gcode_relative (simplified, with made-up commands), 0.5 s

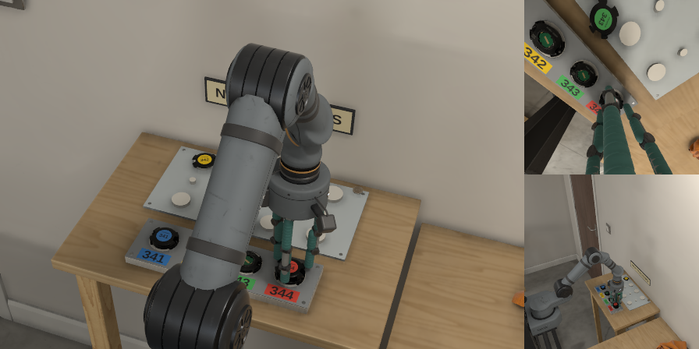R 569 6 40, -10 0 -100, 100 1 -10, 49. Base. Camera -304 -238 1104, 69 23 -69, 33 -94 1

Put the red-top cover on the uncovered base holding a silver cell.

G91 G1 X-0.3 Y0.0 Z-7.7 A-0.1 B-0.2 C0.2 S45.4
